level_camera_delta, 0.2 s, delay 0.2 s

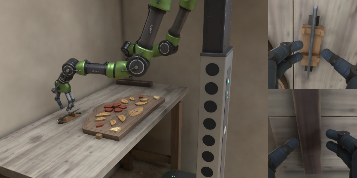R -30 490 1968, 0 100 0, -38 0 -92, 47, tips 0 -33 146, 12 31 147, -12 32 147. L -386 494 1326, 0 100 -1, -89 1 45, 32, tips 0 25 145, 12 -24 147, -12 -24 146. Base. Camera 560, -1 29 96, 100 3 0

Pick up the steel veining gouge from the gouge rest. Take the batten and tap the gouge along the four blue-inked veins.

R504498499500500500499t500500500i500500500m500500500 L503498499500500500501t500500500i500500500m500500500
